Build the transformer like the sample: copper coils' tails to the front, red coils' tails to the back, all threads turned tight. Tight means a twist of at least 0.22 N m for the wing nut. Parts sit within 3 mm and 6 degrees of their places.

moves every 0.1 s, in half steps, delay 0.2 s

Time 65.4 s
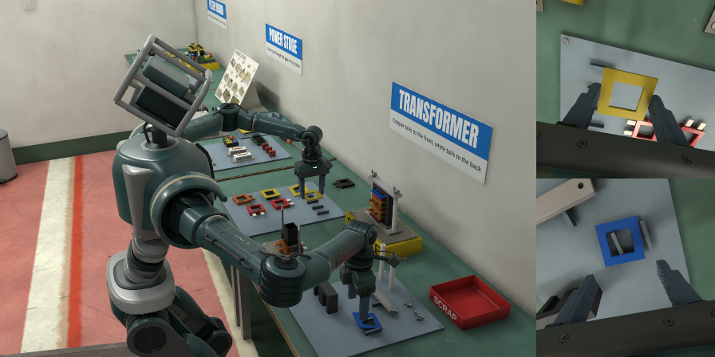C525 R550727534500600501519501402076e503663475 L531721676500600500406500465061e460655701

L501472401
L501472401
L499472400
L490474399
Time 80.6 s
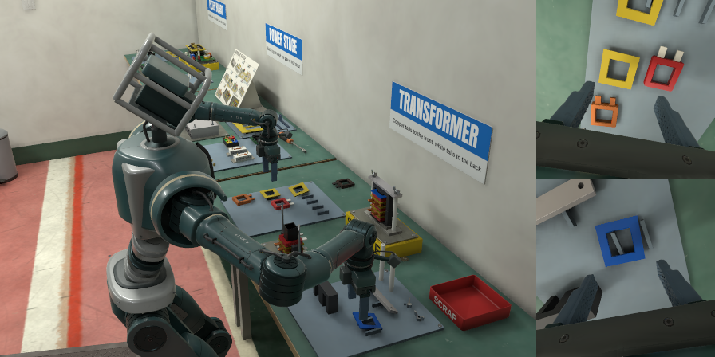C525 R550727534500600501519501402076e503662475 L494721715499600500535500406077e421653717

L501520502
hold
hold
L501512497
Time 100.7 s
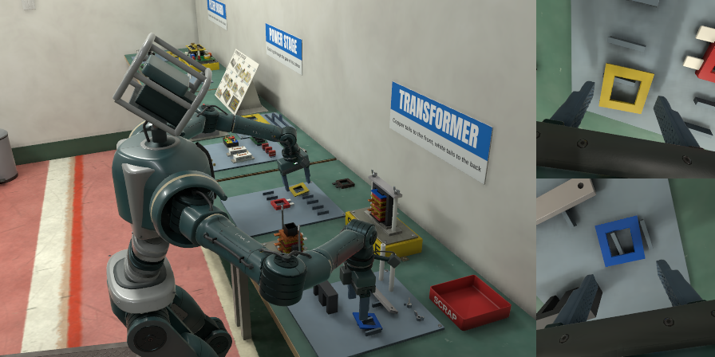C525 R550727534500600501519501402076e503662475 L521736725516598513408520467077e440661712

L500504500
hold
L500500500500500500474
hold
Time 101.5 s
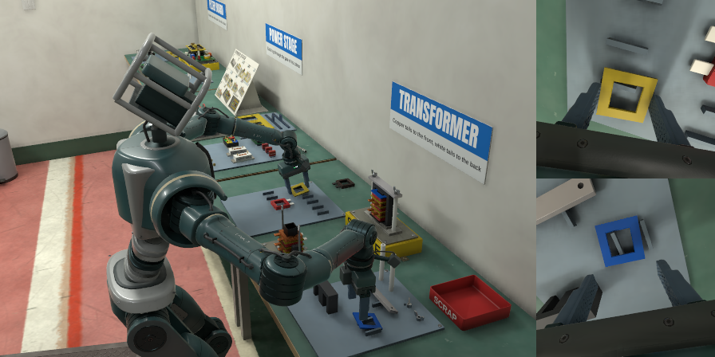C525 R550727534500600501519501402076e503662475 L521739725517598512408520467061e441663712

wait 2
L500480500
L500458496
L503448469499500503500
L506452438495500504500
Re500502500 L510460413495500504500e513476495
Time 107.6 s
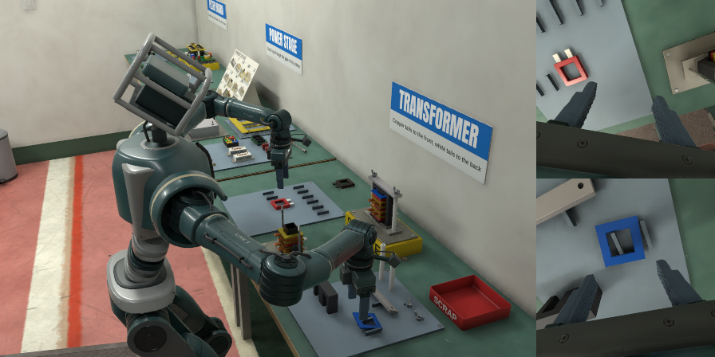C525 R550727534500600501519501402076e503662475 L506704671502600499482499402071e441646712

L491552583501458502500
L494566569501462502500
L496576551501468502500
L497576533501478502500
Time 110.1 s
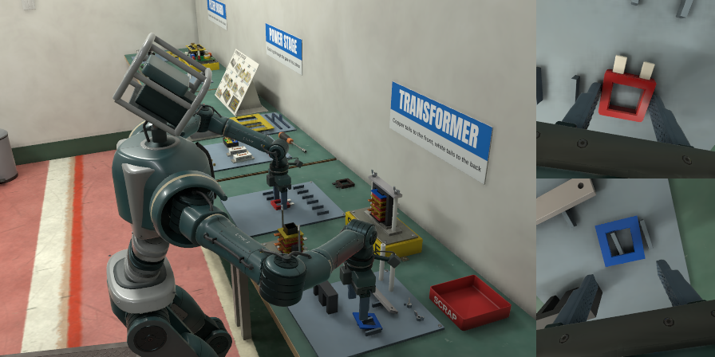C525 R550727534500600501519501402076e503662475 L503741699500600500535500406058e435660714

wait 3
L500480500
L502458495
L513446465
L523448436
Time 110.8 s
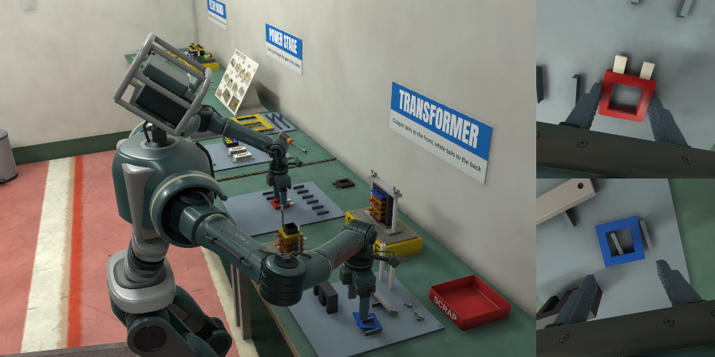C525 R550727534500600501519501402076e503662475 L503740699500600500535500406057e434659714

L532452415
L535460406
L536464403
Re500502500 L536464403e563480470
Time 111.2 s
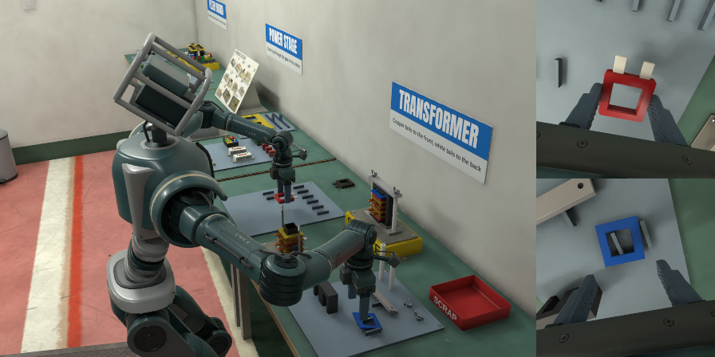C525 R550727534500600501519501402076e503662475 L508728687500600500535500406057e440656713

L536464403e567476462
L536464403
L534466404
L533464402
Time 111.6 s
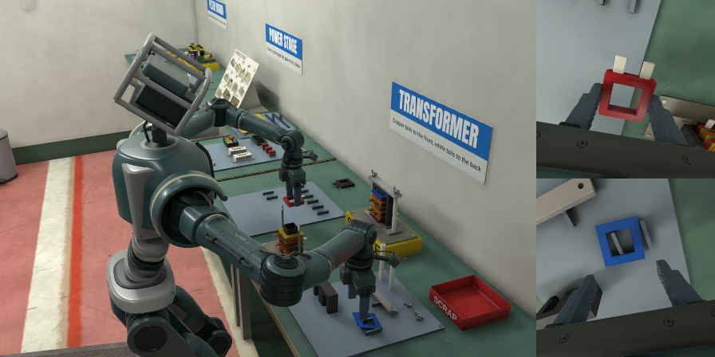C525 R550727534500600501519501402076e503663475 L515720665500600500535500406057e454652705

L531466401
L525468401
L509474398
L488480400
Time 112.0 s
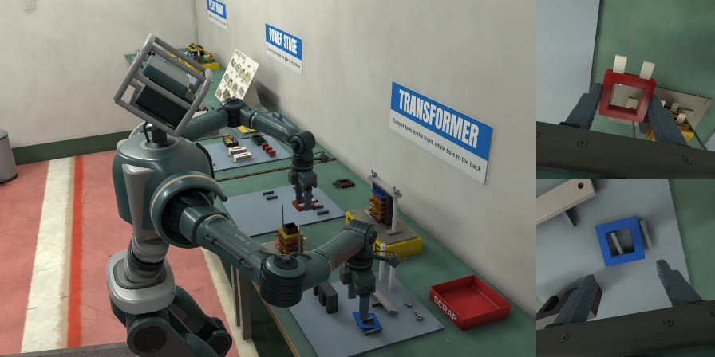C525 R550727534500600501519501402076e503663475 L522713643499600500535500406057e468649693

L460492412
L443502429
L446506454
L459506477
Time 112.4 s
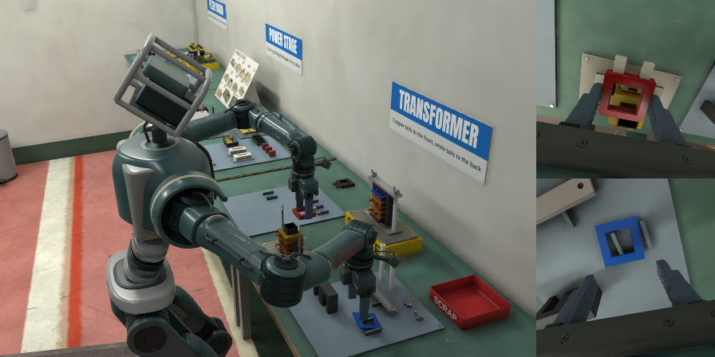C525 R550727534500600501519501402076e503663475 L519709622500600500535500406057e477647682

L478506491
hold
hold
hold
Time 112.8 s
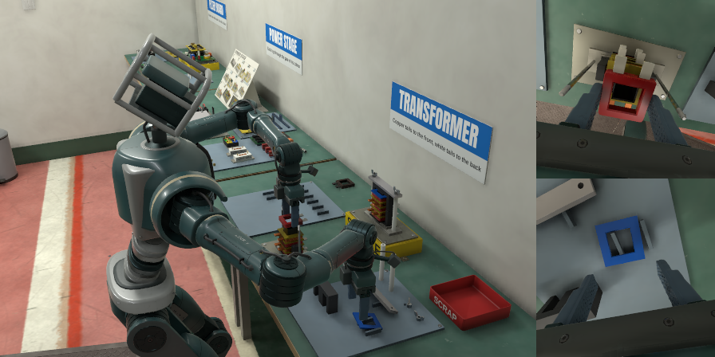C525 R550727534500600501519501402076e503663475 L510710615500600500535500406057e477647681

L500506500
L500516500
L502520499501502502500
L502518499
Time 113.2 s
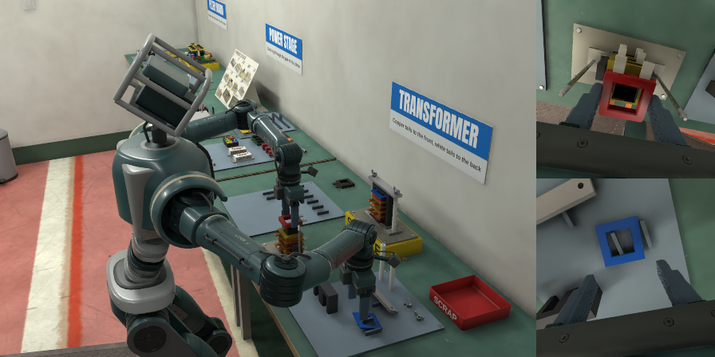C525 R550727534500600501519501402076e503663475 L510711615499600500535500406057e477647681

L500516500500500500500
L498516501
L500518500e500500500
L500518500500500500510
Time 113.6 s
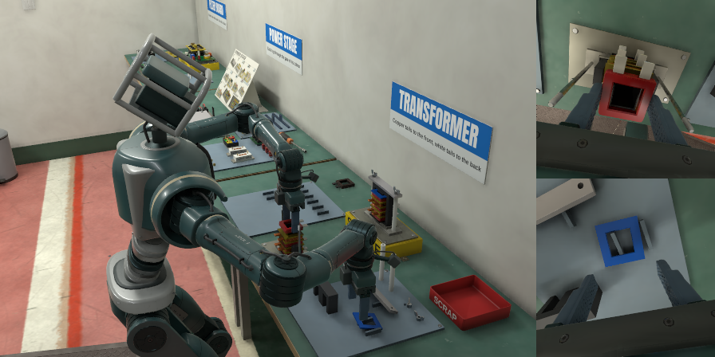C525 R550727534500600501519501402076e503663475 L511715615499600500535500406057e478650681

hold
hold
hold
hold
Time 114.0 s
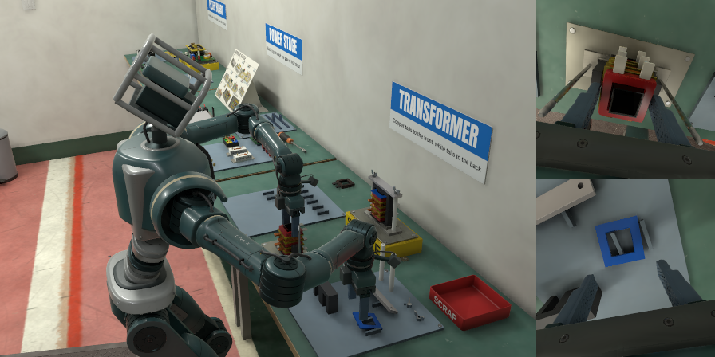C525 R550727534500600501519501402076e503663475 L510718615499600500535500406067e478650681

hold
R500512500498500505500 L500482500
R501526502498500511500 L500462500
R501536502497500516500 L500438500
R501538502496500517500 L500422504
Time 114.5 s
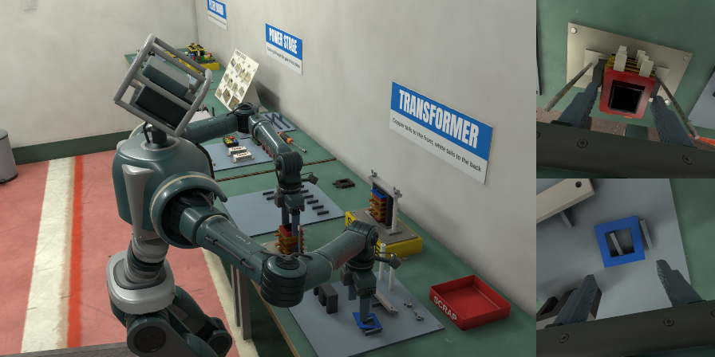C525 R550729534497600500519500402076e503663476 L510715615499600500535500406067e478649681

R499532503497500510500 L492424529
R498524501499500503474 L481438558
L475458580
R500502500 L472476590500500500500
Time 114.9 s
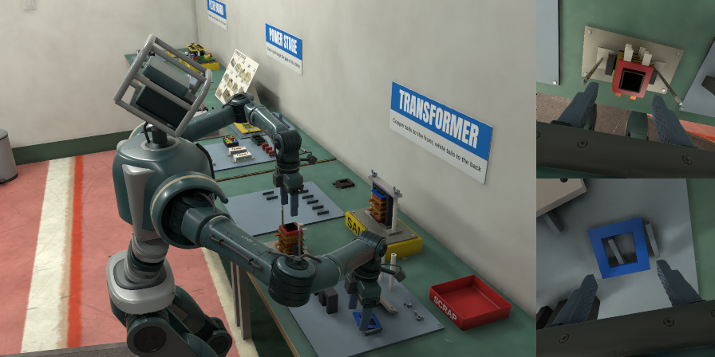C525 R550737534488599498519501402075e507667480 L509700619499600500535500406067e475642683

L473488592
L471494594
L471496594
L471496594
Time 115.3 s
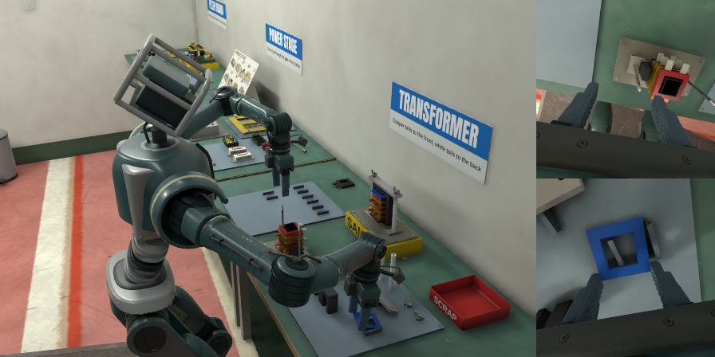C525 R550737534488599498519500402061e507667480 L503694639499600499535500406067e461640698

L472496596e422504542
L471498594
L471500594
L471502594500500500500
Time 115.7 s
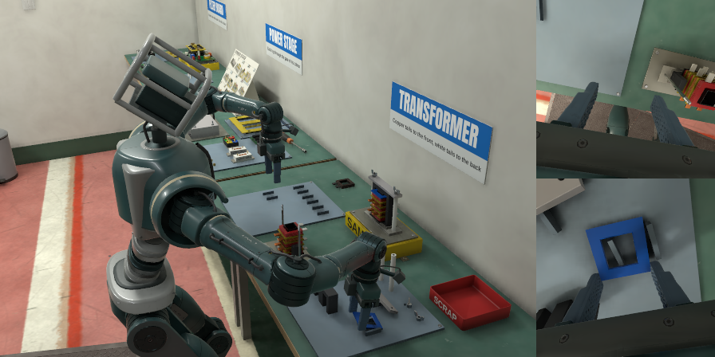C525 R550737534488599498519500402061e507667480 L497694661500600499535500406067e444642710

L472506590
L475512580
L483518556
L492520531
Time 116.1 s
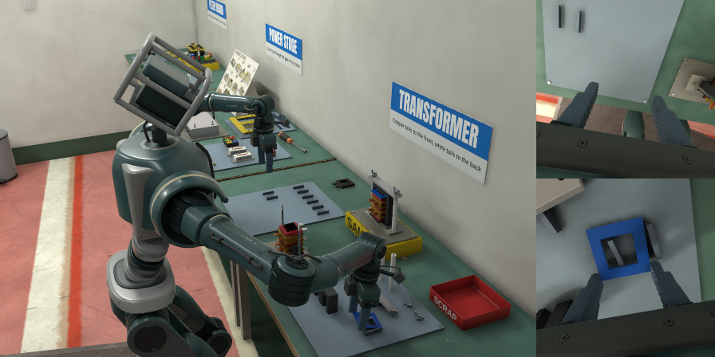C525 R550737534488599498519500402061e507667480 L491695681500600499535499406067e427646716

L498512511
L499504503
hold
hold
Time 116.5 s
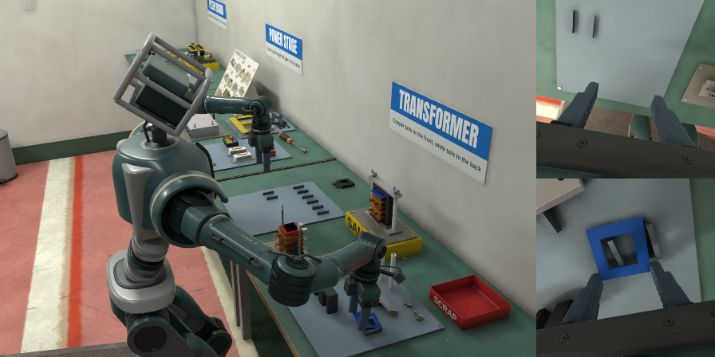C525 R550737534488599498519500402061e507667480 L489698687500600499535499406067e421648717

R500480500
R500460504
R492448529501498497500
R481448556502496495500
R474454578502496493500
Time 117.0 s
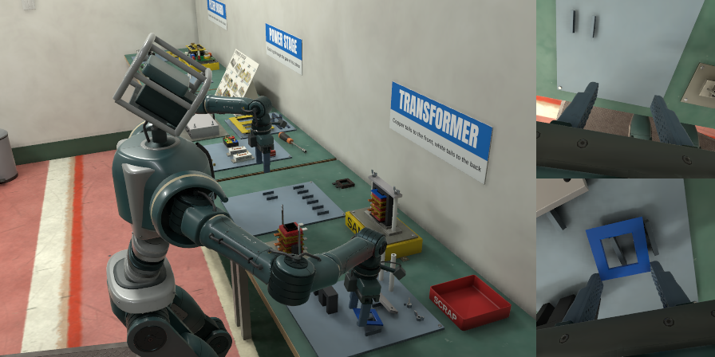C525 R550733534488599498519500402061e507665480 L489698687500600499535500406067e421648717

R471460592502496493500e535490542
R468466597502494493500
R468468596502496493500
R468468596502496495500
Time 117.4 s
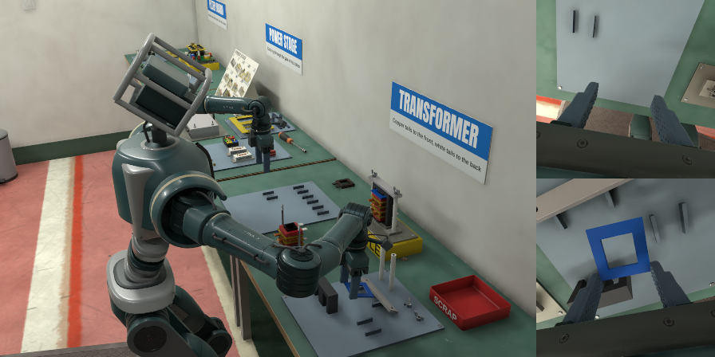C525 R545723551493600499522500402061e512663485 L489698687500600499535500406067e421649717

R470468597502494495500
R470470597503494492500
R468470597503496492500
R468468597503496492500
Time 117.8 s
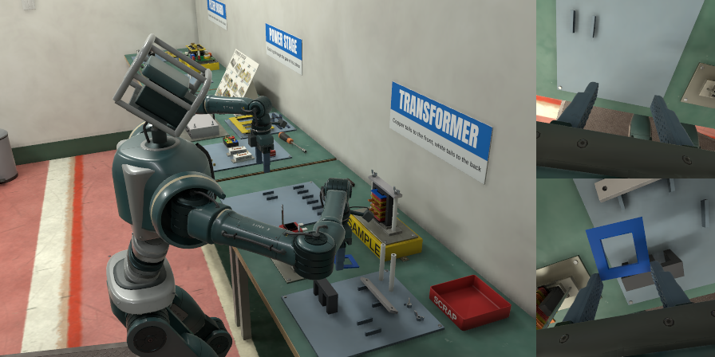C525 R538715572498600500526500403061e521663499 L489698687500600499535500406067e421649717

R470470595502496493500
R463472595503494492500
R455476590504494494500
R440484580504496494500
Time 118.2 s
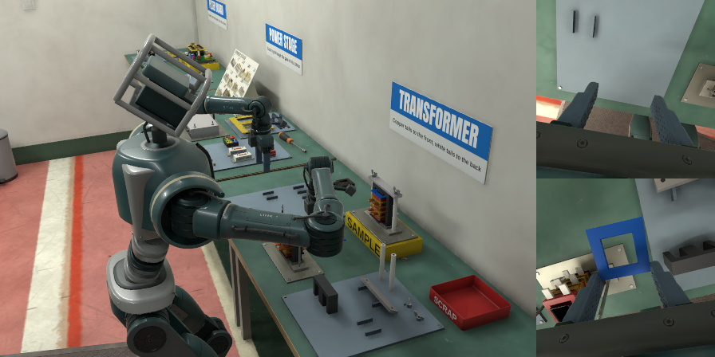C525 R531709594504600502529500404061e527661518 L489698687500600499535500406067e421649717

R426496564503496492500
R416512538502496495500
R417524512503496497500
R435524497
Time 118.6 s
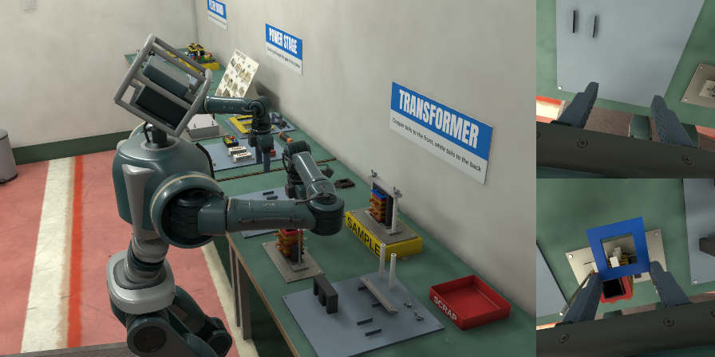C525 R518705612509599504532501405061e529659536 L489698687500600499535500406067e421649717

R460518491
R480510493
hold
hold
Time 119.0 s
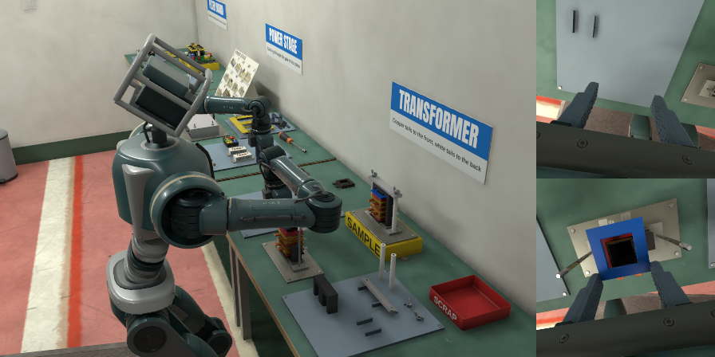C525 R504710613511599506534502406061e528662541 L489698687500600499535500406067e421649717

hold
R500506500497498499500
R499512498497496499500
R499514498498496501500
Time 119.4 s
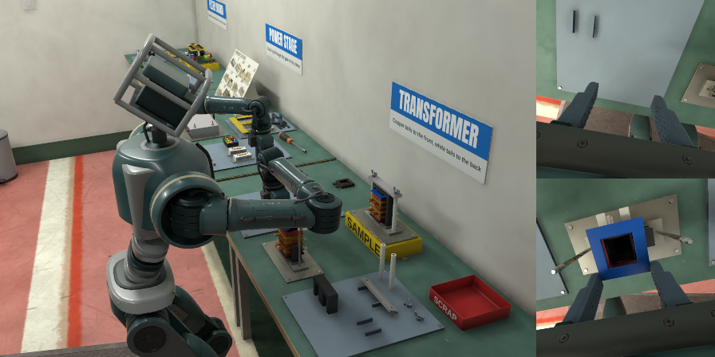C525 R503710612511599505534502406061e528662541 L489698687500600499535500406067e421649717

R499514498
R500514500
R500514500500500500510
hold
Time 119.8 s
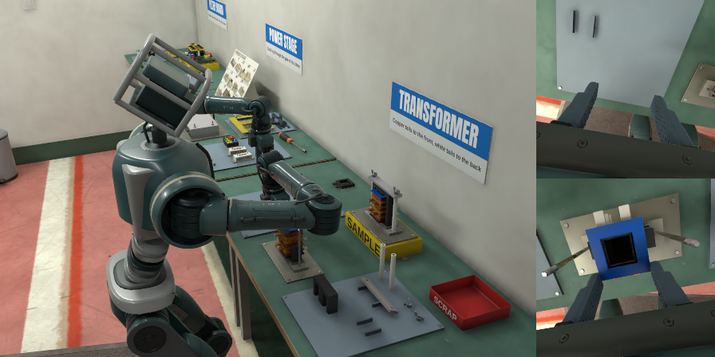C525 R503713612510599504536500407061e528663541 L489698687500600499535500406067e421649717

R500502500
hold
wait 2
R500480500
R501460497500506500497
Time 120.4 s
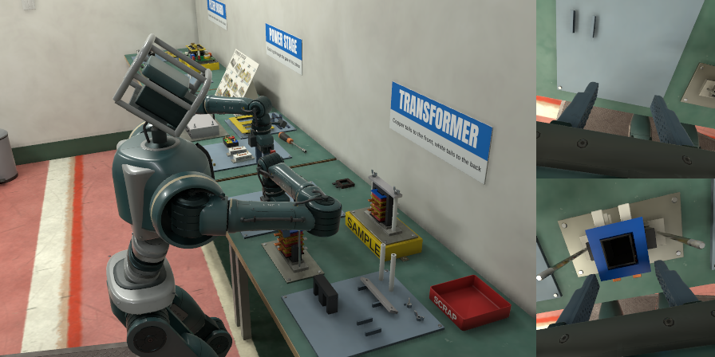C525 R503715612510599504536500407071e528664541 L489698687500600499535500406067e421649717

R507446485501522502500
R518440468499540503500
R530454444499554503500
R542472424500562504500e503472418
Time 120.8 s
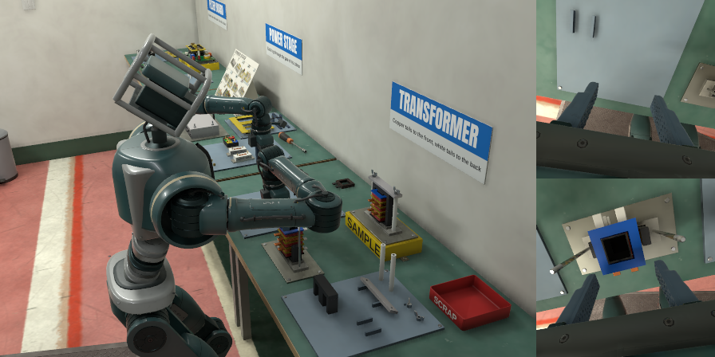C525 R504707611510599504529501404071e528661540 L489698687500600499535499406067e421649717

R547484414500564506491e497478403
R546490412500566506485e490494401
R547492414501564504500e483500404
R547494414501564504495e475500407
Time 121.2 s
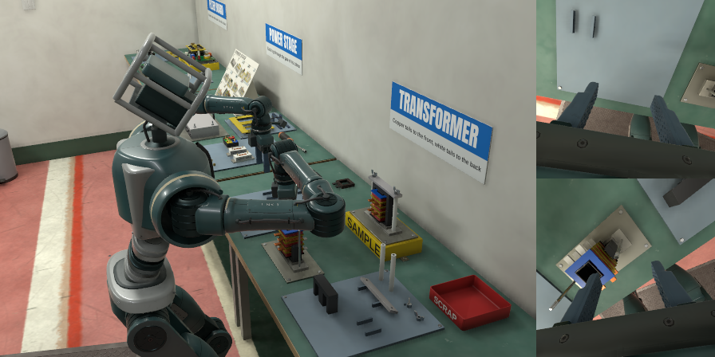C525 R512700595507600500484501401059e528655524 L489698687500600499535499406067e421648717

R547502414501564504500e469502407
R547512416501564504496
R543528422503562503500
R540548429503560503500
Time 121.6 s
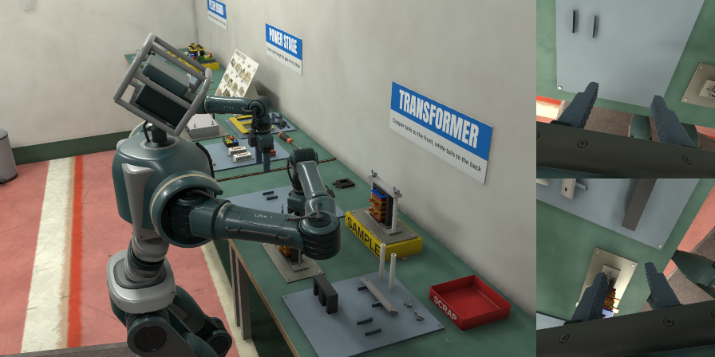C525 R522699575503600498438501422048e522655502 L489698687500600499535499406067e421649717

R530566448503550501500
R520574467500536500500
R509562484500522500500
R504544494500510500497
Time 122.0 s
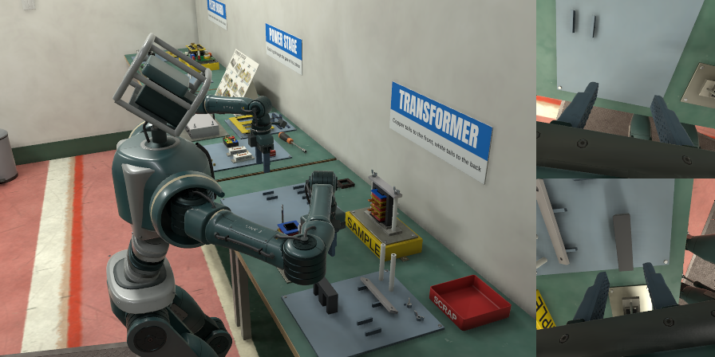C525 R531709560500600500410501456044e514660487 L489698687500600499535500406067e421649717

R501522497500504500497
R500506500
hold
hold
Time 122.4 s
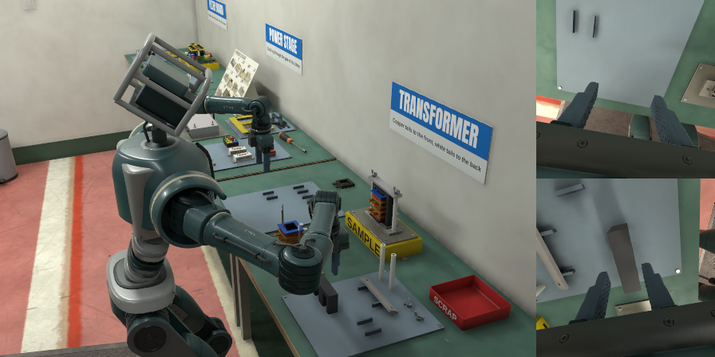C525 R532719558500600500406500467041e512663485 L489698687500600499535500406067e421649717

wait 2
R500514500
R500528500
R498534501
R498534501
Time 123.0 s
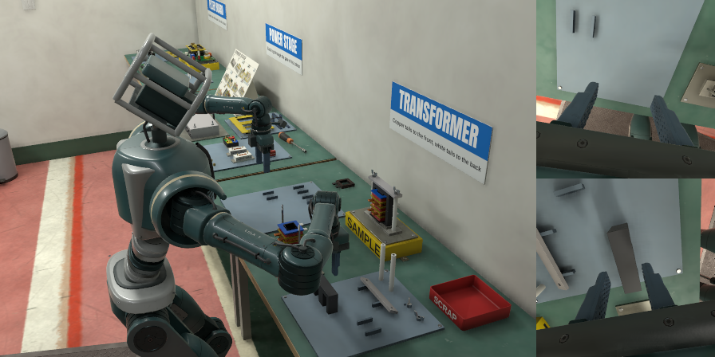C525 R532720558500600500406500467041e512664485 L489698687500600499535500406067e421649717

R500532500
R500526500
R500514500
hold
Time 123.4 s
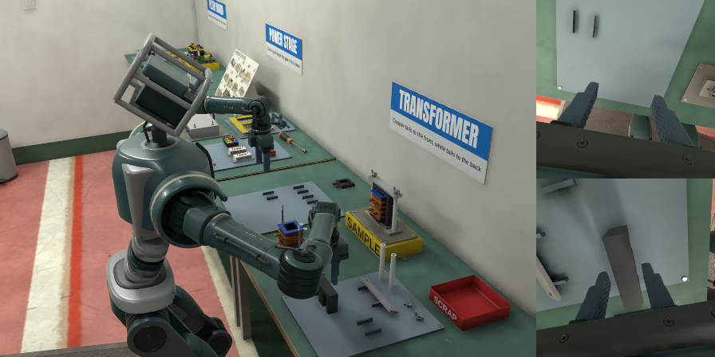C525 R532728558500600500406500467041e512666485 L489698687500600499535500406067e421649717

hold
R500498500500498500475
hold
R500500500
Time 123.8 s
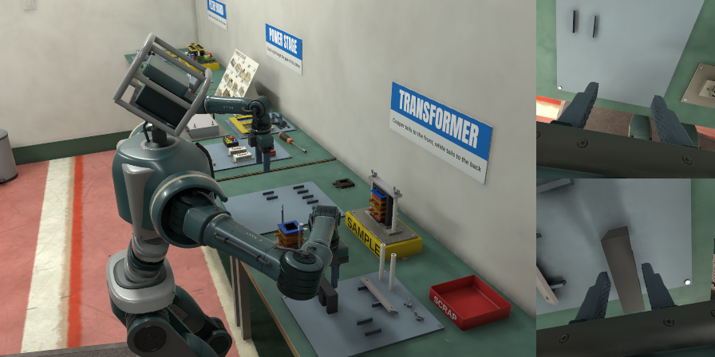C525 R532730558500600500406500467041e512667486 L489698687500600499535500406067e421649717

hold
hold
hold
R500482500
R501462502
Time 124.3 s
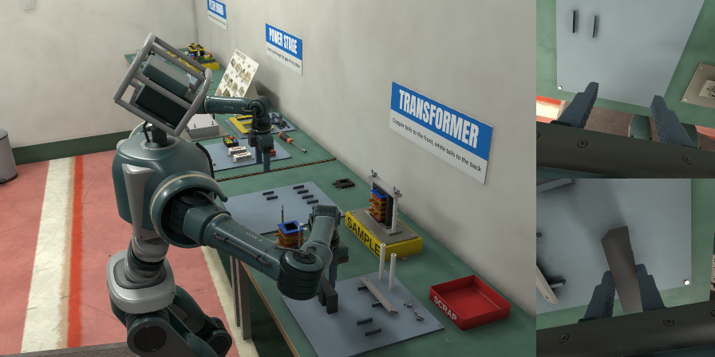C525 R532729558500600500406500466028e512667486 L489698687500600499535500406067e421649717

R501436515e510476509
R498422529e519472523
R496430557e534478545
R496450581e545490573
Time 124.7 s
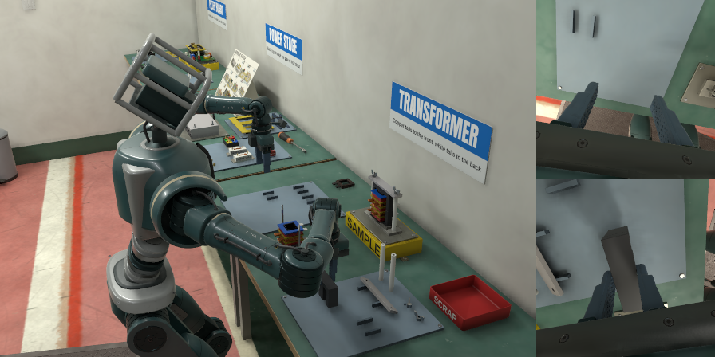C525 R532722559500600500406500466028e513664486 L489698687500600499535500406067e421648717

R497460593e546492587
R497462595e540486588
R497464593e532486586
R496464596e527484595 Le500498500
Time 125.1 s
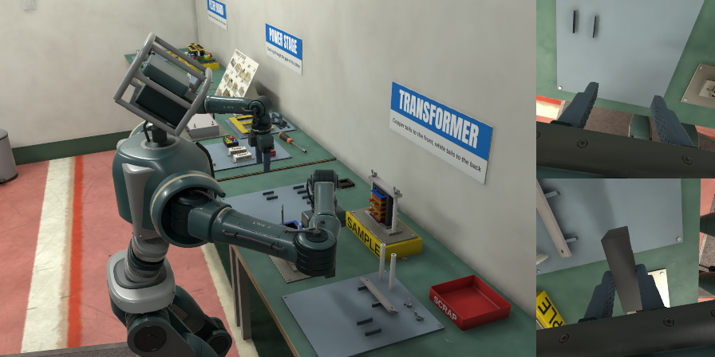C525 R531710575500600500406500466028e522661501 L489698687500600499535500406067e421648717

R496464596e519482591
R497464595
R497466593
R491466589
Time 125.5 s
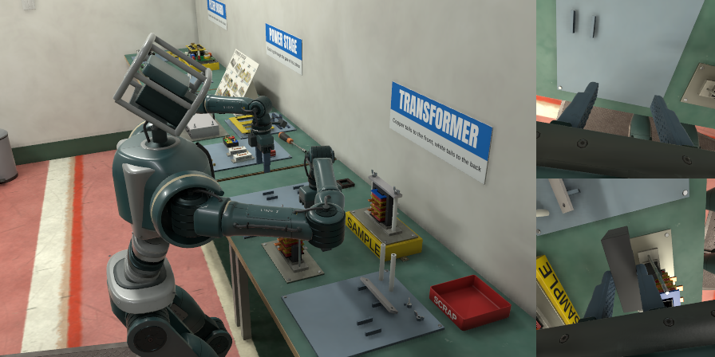C525 R530702596499600500406499466028e528657522 L489698687500600499535500406067e421648717

R466474575
R441484552
R429498516502498499500
R426510485
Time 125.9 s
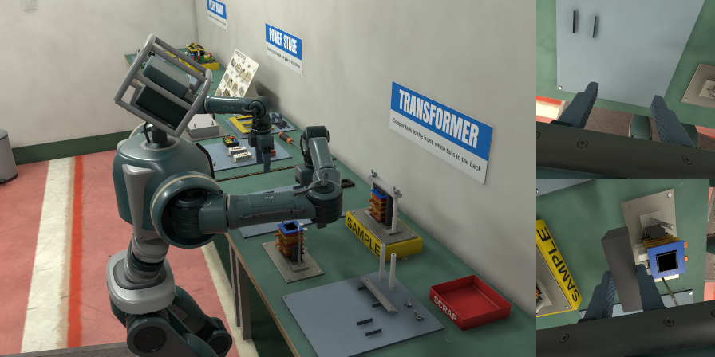C525 R527696616499600500406499466028e528654541 L489698687500600499535500406067e421649717

R442514477
R459508483
R479502491
hold
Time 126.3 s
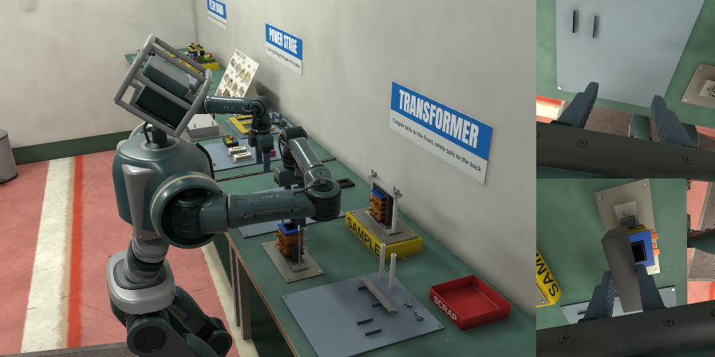C525 R512698616500600501406500465028e528655543 L489698687500600499535500406067e421649717

hold
hold
R502506499
R502512499500498500500
